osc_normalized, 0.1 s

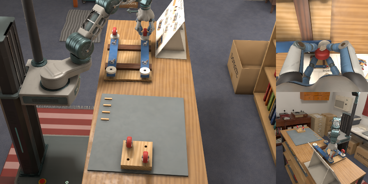R 535 456 112, 2 2 -100, 73 69 2, 46, tips 0 -32 157, 32 0 157, 0 32 157, -34 0 157. Base. Camera 496 -1451 1308, 0 75 -67, 100 2 2

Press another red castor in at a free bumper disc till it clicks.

[0.002, -0.001, 0.026, 0.000, 0.000, 0.000, 0.28, 0.000, -0.015, 0.001, 0.012, 0.000, 0.001, 0.000, 0.011, 0.003, -0.006, 0.000, 0.000, 0.000, 0.000, 0.000]
